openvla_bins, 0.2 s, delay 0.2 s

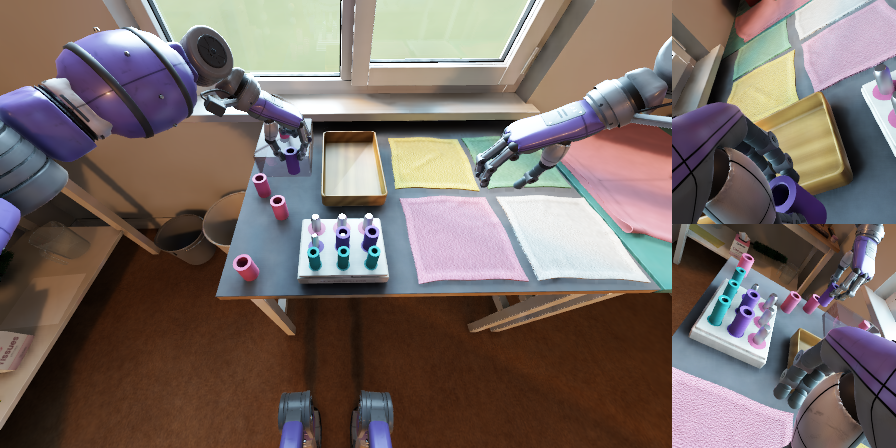R 310 -81 416, 0 57 82, -98 -16 11, 46, tips 15 17 125, 23 77 126, 6 77 125, -10 40 66. L -106 -164 526, 0 57 82, -96 22 -16, 23, tips 15 -27 124, 24 -65 126, 6 -65 125, -11 -42 56. Base. Head 0 55. Camera 493, 0 -57 -82

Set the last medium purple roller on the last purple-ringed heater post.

128 128 128 128 128 128 120 128 128 128 128 128 128 128 128 128 128 128 128 139 155 109 126 115 110 23 128 128 128 128 128 128 128 128 128 128 128 128 128 128 128 128 128
